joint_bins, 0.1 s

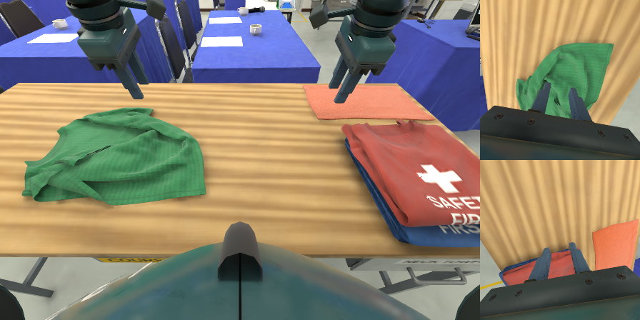R joints 122 43 -107 96 105 -87 -40, 499 -212 1015, 19 -1 -98, 98 1 19, 36. L joints 122 44 -105 97 105 -88 -41, 497 213 1025, 20 -1 -98, -98 1 -20, 36. Torso joints 298. Base. Head 0 48. Camera 108 0 1224, 67 0 -74, 0 -100 0

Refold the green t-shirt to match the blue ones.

128 128 128 128 128 128 128 84 128 128 128 128 128 128 128 83 128 128 140 128 128 128
